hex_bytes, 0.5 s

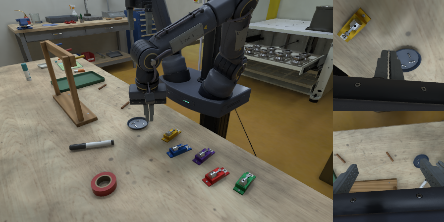R -104 125 848, 0 100 0, 64 0 -76, 110. L -60 368 589, -2 98 18, -100 -1 -6, 3. Camera 434, 0 50 86, 100 1 0

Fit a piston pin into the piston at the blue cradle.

800800800800800800000A33653754804C0B600F6F
